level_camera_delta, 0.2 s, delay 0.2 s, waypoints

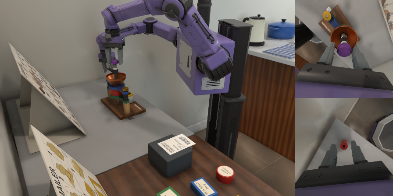R -258 539 1515, 4 99 17, 97 0 -23, 40. L -162 360 1140, 0 100 0, -96 0 28, 49. Base. Camera 613, -1 44 90, 100 2 0

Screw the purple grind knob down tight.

R500500500 L500499500500449500479 B500500500
